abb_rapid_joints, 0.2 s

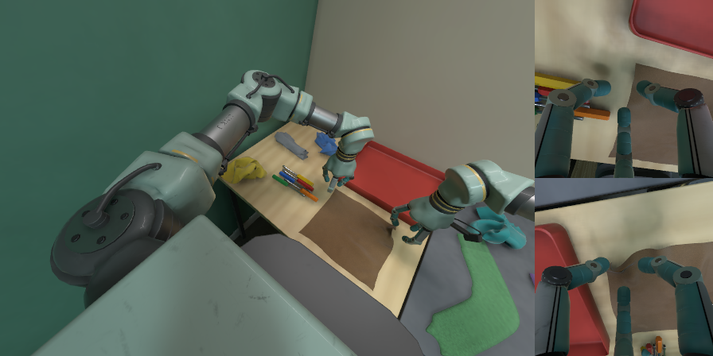R joints 92 27 -108 90 -114 86 80, 533 -133 63, 0 0 -100, -74 67 0, 40, tips 0 -28 147, 24 14 147, -24 14 146. L joints 92 23 -112 84 -111 81 -12, 560 124 54, 4 0 -100, 65 -76 2, 36, tips 0 26 147, 23 -13 147, -23 -13 147. Torso joints 361. Base. Camera 86 49 590, 49 41 -77, 64 -77 0
T_ROB_R: MoveAbsJ [91.5,26.8,-107.9,90.1,-114.2,86.3,80.1], vmax, fine, tool0;
T_ROB_R: g_MoveTo 39.6;
T_ROB_R: Set_thumb [0.0,-28.3,147.0];
T_ROB_R: Set_index [24.2,13.7,146.8];
T_ROB_R: Set_middle [-23.7,13.6,146.5];
T_ROB_L: MoveAbsJ [92.3,23.0,-111.6,83.8,-111.0,81.1,-12.4], vmax, fine, tool0;
T_ROB_L: g_MoveTo 36.0;
T_ROB_L: Set_thumb [0.0,25.8,146.6];
T_ROB_L: Set_index [22.5,-13.3,146.8];
T_ROB_L: Set_middle [-22.7,-12.8,146.9];
Set_torso [360.6];
Set_base [0.0,0.0,0.0];

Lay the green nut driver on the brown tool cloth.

T_ROB_R: MoveAbsJ [93.8,29.5,-109.0,94.5,-113.4,86.2,71.3], vmax, fine, tool0;
T_ROB_R: g_MoveTo 39.8;
T_ROB_R: Set_thumb [0.0,-28.4,147.0];
T_ROB_R: Set_index [24.3,13.6,146.7];
T_ROB_R: Set_middle [-24.5,14.3,147.3];
T_ROB_L: MoveAbsJ [93.3,27.0,-111.1,88.8,-112.8,80.7,-5.9], vmax, fine, tool0;
T_ROB_L: g_MoveTo 35.8;
T_ROB_L: Set_index [22.7,-13.2,146.7];
T_ROB_L: Set_middle [-22.9,-12.8,146.9];
Set_base [0.1,0.1,0.0];
